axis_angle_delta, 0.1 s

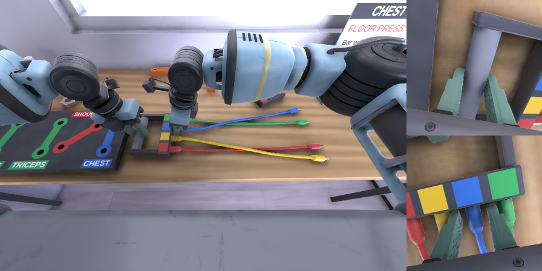R 479 88 29, 1 27 -96, 100 1 1, 32. L 460 205 25, 2 -20 -98, 1 -98 20, 26. Base. Head 0 57. Camera 215 0 391, 54 0 -84, 0 -100 0

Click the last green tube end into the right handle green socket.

right position: -0.1 -1.2 2.3; rotation: 0.01 0.16 -0.99 1.5
left position: 0.0 0.0 0.1; rotation: -0.99 -0.10 -0.10 0.4; gripper: 0.0
base: 0.0 0.0 0.0
head: -0.1 -0.1
